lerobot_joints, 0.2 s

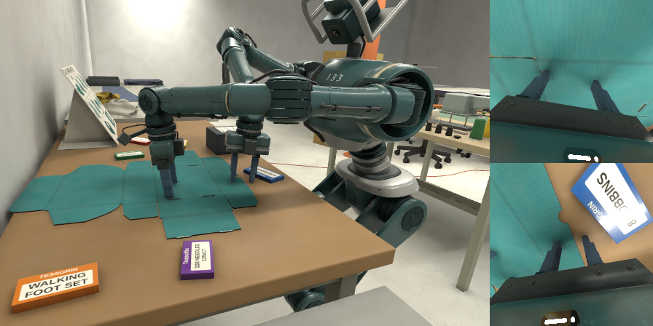R joints 116 -2 -116 99 -71 62 10, 369 68 16, 9 -1 -100, -99 13 -9, 41. L joints 93 11 -100 56 -78 91 -148, 558 81 16, -12 2 -99, -20 -98 0, 80. Torso joints 237. Base. Camera 619 817 319, -31 -90 -31, -95 31 4
{"right_j1.pos": 115.7, "right_j2.pos": -2.4, "right_j3.pos": -116.0, "right_j4.pos": 99.2, "right_j5.pos": -71.2, "right_j6.pos": 62.2, "right_j7.pos": 9.7, "right_grip.pos": 37, "left_j1.pos": 93.4, "left_j2.pos": 11.4, "left_j3.pos": -99.7, "left_j4.pos": 56.2, "left_j5.pos": -78.0, "left_j6.pos": 90.5, "left_j7.pos": -147.6, "left_grip.pos": 73, "t1.pos": 236.8, "forward.pos": 0.0, "left.pos": 0.0, "turn_left.pos": 0.0}

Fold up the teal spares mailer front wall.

{"right_j1.pos": 114.9, "right_j2.pos": -2.5, "right_j3.pos": -116.2, "right_j4.pos": 98.5, "right_j5.pos": -71.2, "right_j6.pos": 62.1, "right_j7.pos": 9.4, "right_grip.pos": 37, "left_j1.pos": 92.0, "left_j2.pos": 11.2, "left_j3.pos": -99.8, "left_j4.pos": 55.2, "left_j5.pos": -77.9, "left_j6.pos": 89.6, "left_j7.pos": -148.7, "left_grip.pos": 73, "t1.pos": 235.7, "forward.pos": 0.1, "left.pos": 0.0, "turn_left.pos": 0.0}
